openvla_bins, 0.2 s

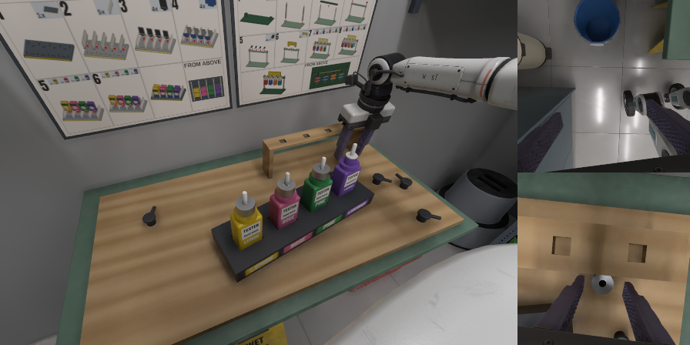R 271 -60 725, -5 65 76, 95 -21 24, 59. L -400 386 181, 0 75 67, 85 -35 40, 128. Base. Head -32 42. Camera 506, 0 -75 -67

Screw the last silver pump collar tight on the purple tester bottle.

128 136 135 109 132 124 118 128 128 128 128 128 128 255 128 128 128 128 128
